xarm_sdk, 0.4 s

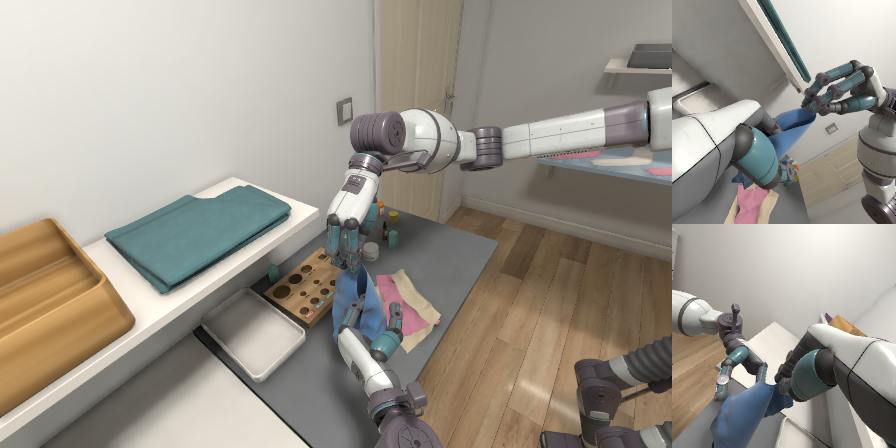R 760 182 362, 7 25 -97, 27 93 25, 0, tips 19 51 153, 30 61 155, 6 60 154. L 701 192 263, -20 -98 -3, -98 20 0, 25, tips 21 -36 153, 30 -81 154, 6 -81 154. Base. Camera 632 605 755, 27 -78 -57, -96 -27 -9
right.set_servo_cartesian([760.2, 182.0, 362.0, 165.3, -0.3, 164.0])
right.set_gripper_position(0)
right.move_thumb(19.3, 50.7, 153.1)
right.move_index(30.3, 61.5, 154.5)
right.move_middle(5.8, 60.0, 154.1)
left.set_servo_cartesian([701.0, 192.0, 263.3, 178.0, -88.2, -99.5])
left.set_gripper_position(178)
left.move_thumb(21.2, -35.5, 152.8)
left.move_index(29.7, -80.8, 154.4)
left.move_middle(6.0, -80.7, 154.1)
base.move(0.0, 0.0, 0.0)

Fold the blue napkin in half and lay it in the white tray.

right.move_thumb(22.8, 68.3, 146.5)
right.move_index(29.0, 49.1, 149.4)
right.move_middle(6.4, 55.1, 151.8)
left.set_servo_cartesian([701.2, 193.0, 259.8, 178.0, -88.2, -99.5])
left.set_gripper_position(181)
left.move_thumb(21.2, -35.1, 152.9)
left.move_index(29.6, -81.0, 154.5)
left.move_middle(5.9, -80.9, 154.2)
base.move(0.1, 0.0, 0.0)
